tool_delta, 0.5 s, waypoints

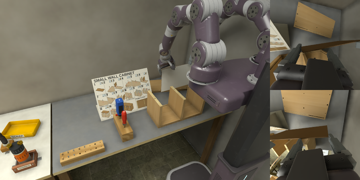R 455 581 1193, -22 97 -8, 88 24 42, 92. L 224 587 1089, 22 88 41, 94 -30 16, 91. Base. Camera 1659, -1 57 82, 100 2 0

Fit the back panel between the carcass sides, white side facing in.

R502497503501499500499 L504504503497500500499 B472499500
